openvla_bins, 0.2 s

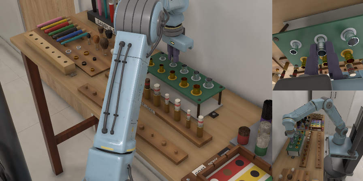R 117 -112 1247, 6 80 60, 62 44 -65, 13. Base. Camera 765, -5 -80 -60

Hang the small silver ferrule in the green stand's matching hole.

128 129 128 128 128 128 31 128 128 128
